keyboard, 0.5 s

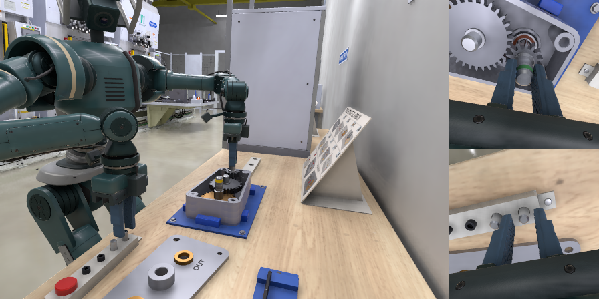R -193 288 493, 0 100 0, 29 0 96, 24. L 33 230 793, 0 100 0, 15 0 99, 19. Base. Camera 338, 1 24 97, 100 -3 0

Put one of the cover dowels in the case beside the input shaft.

R> f12 L> f17 x19
